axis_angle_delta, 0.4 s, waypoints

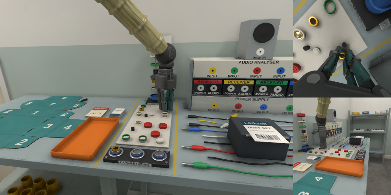R 677 -736 32, -1 -1 -100, 16 -99 1, 18. Base. Camera 5 -450 316, 91 -27 -31, -29 -96 -3

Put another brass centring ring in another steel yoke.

position: -2.0 1.8 2.8; rotation: 0.01 -0.02 -1.00 5.4; gripper: 1.6
base: 0.1 0.0 0.0
